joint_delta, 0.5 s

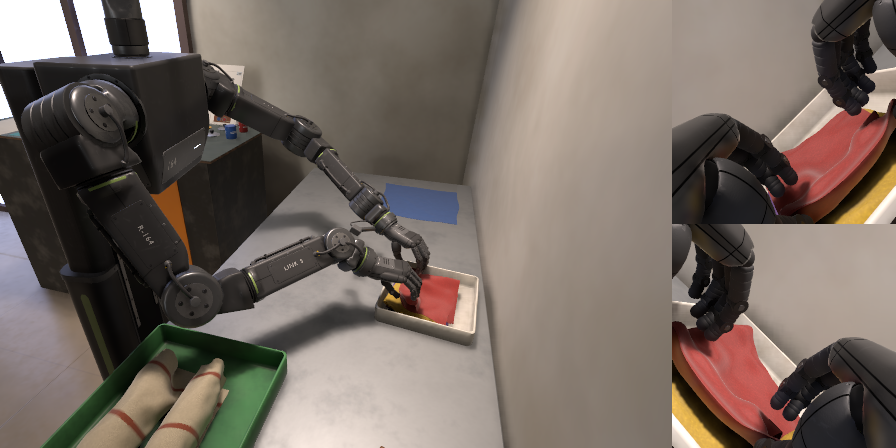R joints 23 10 -42 85 -20 -50 54, 604 -41 851, 40 5 -92, 92 0 40, 23, tips 13 21 104, 17 57 105, 4 57 105, -11 57 103, -23 59 91. L joints 57 30 -88 74 13 -15 61, 629 52 851, 31 -25 -92, -78 49 -39, 23, tips 13 -22 105, 18 -57 105, 3 -57 105, -10 -57 102, -23 -58 91. Torso joints 781. Base. Camera 494 -723 1383, -6 88 -48, 100 9 3

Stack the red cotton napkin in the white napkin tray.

R512503502521527471478499t499501500i500500500m500500500r500500500l500500500 L548507452518518490534499t500500500i500500501m500500500r500500500l500500500 B500500500
